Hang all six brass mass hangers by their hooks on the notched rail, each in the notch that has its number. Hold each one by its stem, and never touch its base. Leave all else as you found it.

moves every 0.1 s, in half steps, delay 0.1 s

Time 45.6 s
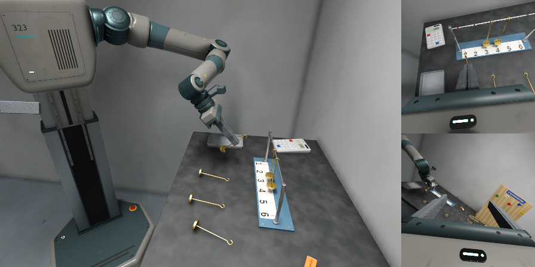C529 R418539347599507509511460409128e321606374 L536610435565576492485502401002e518542520

L546486502492498452500
L548490501492500452500
L548494501492500452500
L549496501494500451500e491536482
L549498499492498452500
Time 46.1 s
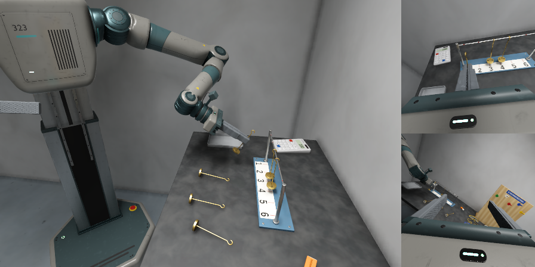C529 R418539347599507509511460409128e321606374 L547608435586549489487501401002e517549519

L551498498492498452500
L551500498492498452500
L551502498494500451500
L548504497494500451500
L539502496493500460500
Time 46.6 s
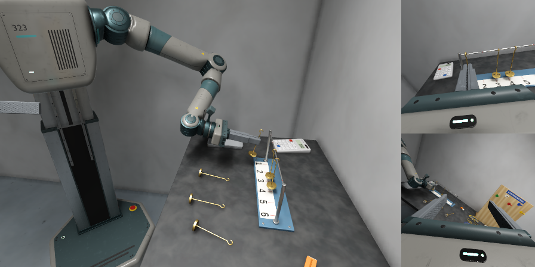C529 R418539347599507509511460409128e321606374 L558608435598516489489501401002e514557514

L522500496
hold
L498498501500500496500
hold
hold
